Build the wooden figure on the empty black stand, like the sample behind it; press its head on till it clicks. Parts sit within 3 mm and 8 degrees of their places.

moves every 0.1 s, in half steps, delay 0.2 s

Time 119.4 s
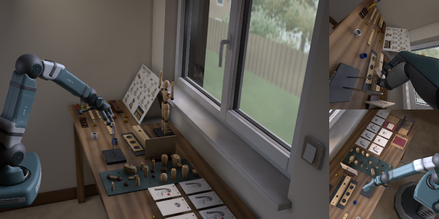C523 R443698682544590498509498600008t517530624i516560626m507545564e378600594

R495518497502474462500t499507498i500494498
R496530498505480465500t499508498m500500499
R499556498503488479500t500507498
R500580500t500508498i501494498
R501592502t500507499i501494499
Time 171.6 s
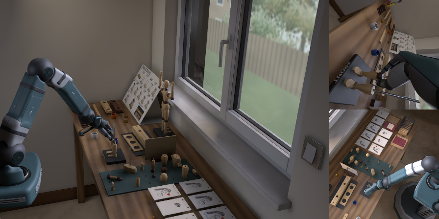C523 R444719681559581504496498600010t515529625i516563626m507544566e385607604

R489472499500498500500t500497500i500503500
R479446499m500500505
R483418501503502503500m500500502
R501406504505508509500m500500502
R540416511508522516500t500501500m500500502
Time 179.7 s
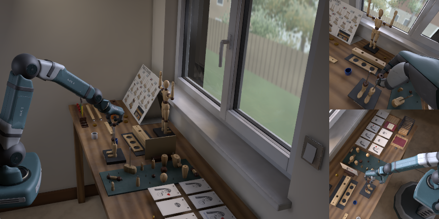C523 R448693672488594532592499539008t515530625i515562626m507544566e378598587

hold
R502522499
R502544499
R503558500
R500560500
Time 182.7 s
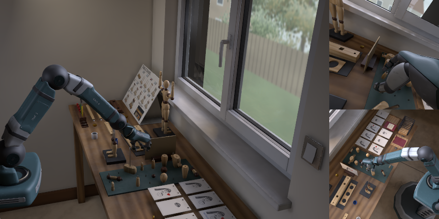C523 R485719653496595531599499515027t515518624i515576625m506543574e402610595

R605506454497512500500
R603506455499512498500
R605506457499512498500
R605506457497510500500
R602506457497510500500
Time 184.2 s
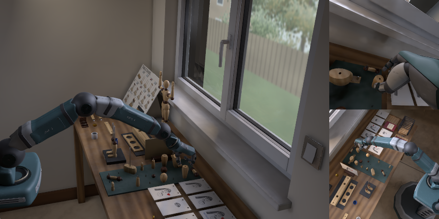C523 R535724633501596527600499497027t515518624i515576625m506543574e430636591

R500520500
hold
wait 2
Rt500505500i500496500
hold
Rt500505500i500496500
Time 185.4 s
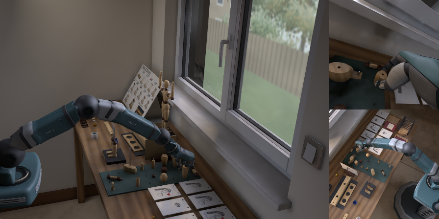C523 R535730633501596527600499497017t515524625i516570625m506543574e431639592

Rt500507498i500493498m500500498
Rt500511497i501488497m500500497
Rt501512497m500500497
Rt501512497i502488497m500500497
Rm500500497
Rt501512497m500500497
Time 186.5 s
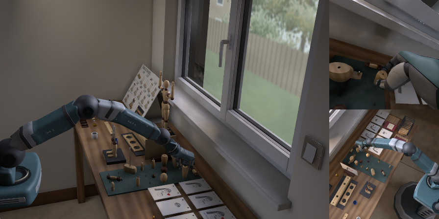C523 R535728633501596527600499497014t515527624i516568625m506543567e431638591

R419448544500490500500
R410454549500488500500
R409456550500486500500i501488497m500502499
R407456551498486501500
R409456553498486501500
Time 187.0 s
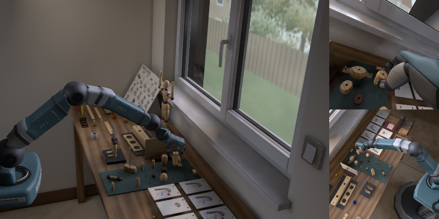C523 R521714640500596528600499503014t515527624i516568625m506544563e420623592

R409456553498486501500
R407456551500484500500
R406456552500484500500
R407456554500484503500
R407456554500484503500
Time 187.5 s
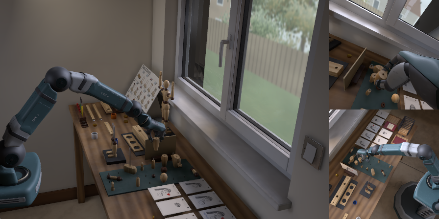C523 R497702653497596527599498517015t515527624i515568625m506545563e403610592

R409456553498482501500
R406454552500482500500
R406456552500482500500
R407456554501482502500
R407456554500480503500
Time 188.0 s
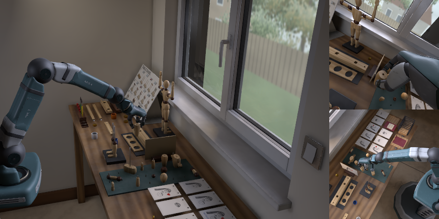C523 R476692664493596526595499530015t515527624i515568625m506545563e389602590

R407456554498480501500
R416466546500482500500
R433486538500486500500
R455500524501490502500
R477504514
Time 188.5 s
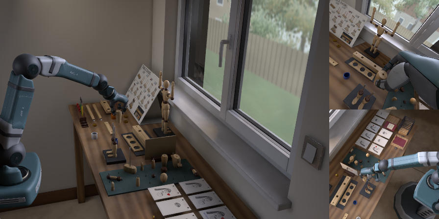C523 R450680678488596525588499547015t515527624i515568625m506545563e378598587

hold
hold
hold
R500502500
R500506500
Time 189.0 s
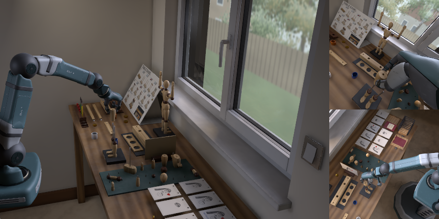C523 R444680681487596524586499551015t515527624i515568625m506545563e376598587

R500510500
R500512500
R500512500500500500500
R502510499
R502510499
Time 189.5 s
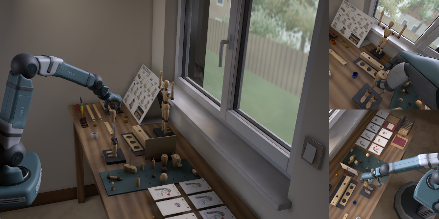C523 R444682681487596524586499551015t515527624i515568625m506545563e376598588

R500508500
hold
hold
hold
R502520499
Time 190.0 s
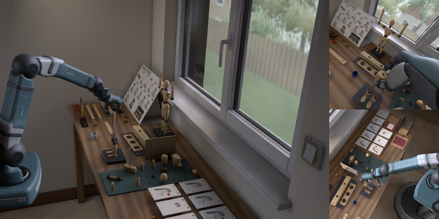C523 R444684681487596524586499551015t515527624i515568625m506545563e377599589

R502544499
R500566500
R500574500
R500572500
R502562499
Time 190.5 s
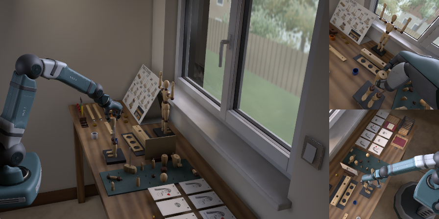C523 R444694681487596524586499551015t515527624i515568625m506545563e379600591

R500536500
hold
hold
hold
Rt501509498i501491498
Rt500503499i500497499
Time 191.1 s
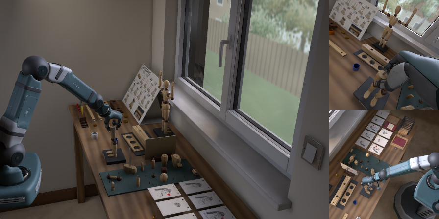C523 R444704681487596524586499551015t515527624i515568625m506545563e383603596

R500498500t500499500i500501500
Rt500497500i500503500
Rt500495500i500505500
R503496495t500493500i500507500m500499505
R516490476500506500500t500495500i500504500m500498507
R531486453501514502500m500498507
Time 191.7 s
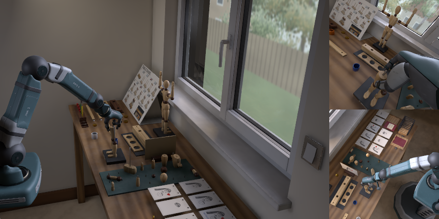C523 R444704681487596524586499551020t515523624i515571625m506545563e383603596

R551496439507522502500m500500506
R570512434510530502500m500500505
R580528433513534503500
R581532432513534503500
R583532434514534501500
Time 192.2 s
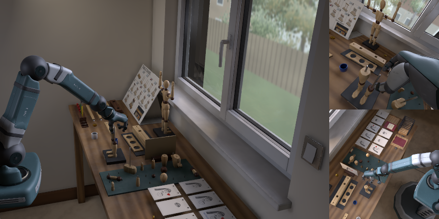C523 R454703670490595530593498537026t515518624i515575625m506544572e384601592

R585532437514534501500
R590534446516532500500
R593534456516530500500
R598534471516528500500
R601532484516524500500
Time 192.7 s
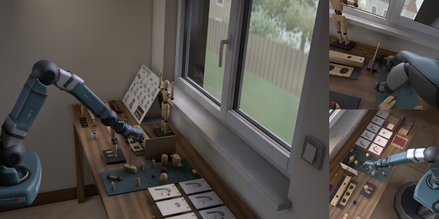C523 R476712656499590544600498508026t515518624i515575625m506543574e395606592

R601532499514520498500
R598528512514518498500
R585524518513514500500
R566518520510508499500
R539508512504504499500
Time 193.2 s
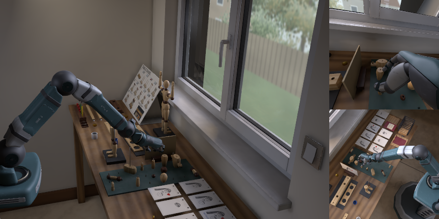C523 R501720654508583555599499487026t515518624i515575625m506543574e412618596

hold
hold
hold
R500516500
R502532499
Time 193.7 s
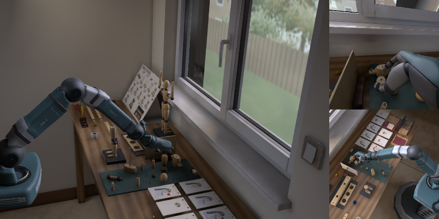C523 R510722657511581558598500482026t515518624i515575625m506543574e417624598

R502538499
R500532500
R500520500
R500508500
hold
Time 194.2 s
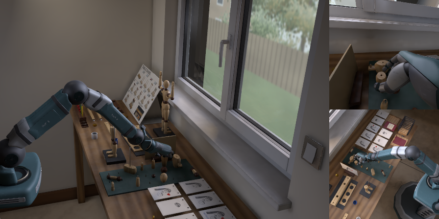C523 R511729657511581558598499482026t515518624i515575625m506543574e420627599

hold
Rt500505500i500496500
hold
hold
Rt500503500i500496500
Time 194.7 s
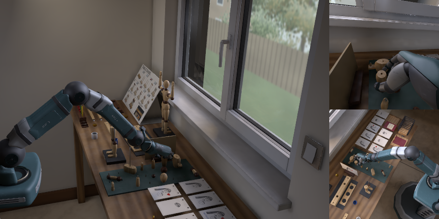C523 R511730657511581558598499482023t515521624i515573625m506543574e420628599

Rt500503500
Rt500503500i500496500
Rt500503500i500496500
Rt500499500i500501500
Rt500504499i500496499
Rt501509498i501492498m500500497
Rt501513497i501488497
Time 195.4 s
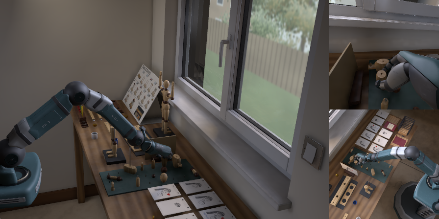C523 R511730657511581558598499482017t515524624i515569625m506543574e420628599

Rm500500497
Ri501488497m500500497
Rm500500497
Rm500500497
R500494500m500500497
R499466498
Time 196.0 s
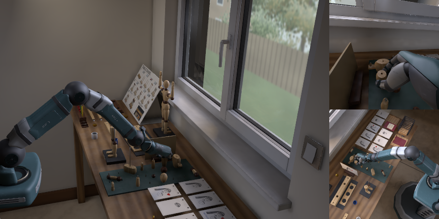C523 R511730657511581558598499482014t515527624i515567625m506543569e420628599

R493436501m500500497
R462424508500496500500
R430428516500492500500
R411434522500490500500m500501498
R408436524500488500500
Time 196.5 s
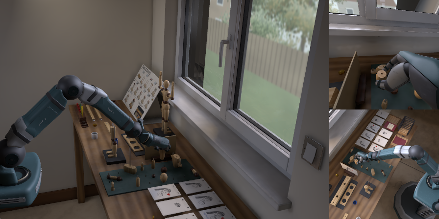C523 R506718657510581558599499484014t515526624i515567625m506544565e415621597

R407436526500486500500
R405436527500486500500
R405436527498486501500
R405436527500486503500
R405436527501486502500
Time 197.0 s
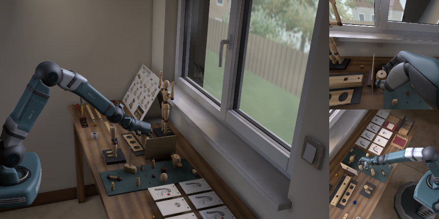C523 R482701663504581559600498495014t515526624i515567625m506545563e396606593

R405436527500484500500
R405436527500484500500
R408440527498484501500
R421460521498486501500
R440480519498488501500
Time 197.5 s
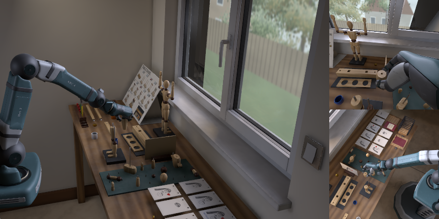C523 R458684669497581559600499508014t515526624i515567625m506545563e378598584

R466496513
hold
hold
hold
hold
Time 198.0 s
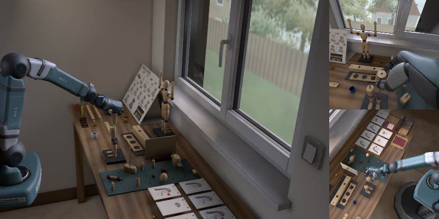C523 R448680671492581558599499515014t515526624i515567625m506545563e371596579

Rt499512497
R500502500
R498506501
R498510501
R500512500
R500512500t502511497i502488497
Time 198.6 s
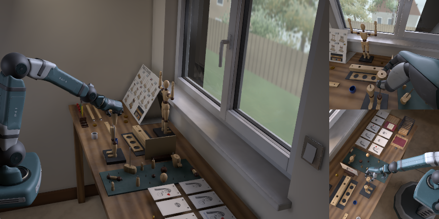C523 R448681672492581558599499515014t513527624i515568625m506545563e371596579

R500512500
R500510500
R500506500
hold
hold
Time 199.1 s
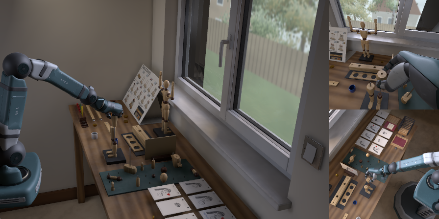C523 R448684672492581558599499515014t514527624i515567625m506545563e372596581

hold
R500522500
R500546500
R500568500
R500574500
R502572499
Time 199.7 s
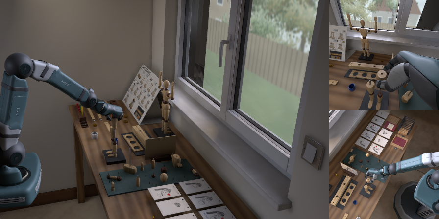C523 R448689672492581558599499515014t514527624i515567625m506545563e374597583

R502560499
R500536500
hold
hold
hold
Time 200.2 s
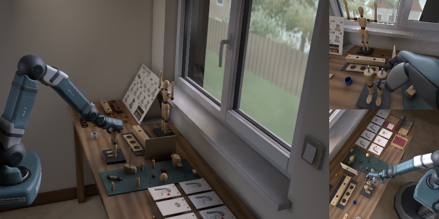C523 R448705672492581558599499515014t514526624i515567625m506545563e382600591

Rt501509498i501492498
R500498500t500503500i500497500
Rt500499500i500501500
R500498500t500497500i500503500
Rt500495500i500505500
R502496496500502500500t501486500i500514500m500499505
R508492475501508504500t501489500i500511500m500500506
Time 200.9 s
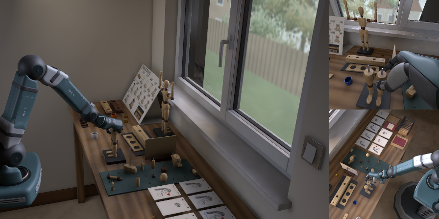C523 R448705672492581558599499515017t514524624i515569625m506545563e382600591

R518488456499516511500m500501507
R531486459498524523500m500500506
R541490474497532534500m500499505
R547492484496536539500
R548492486495536541500
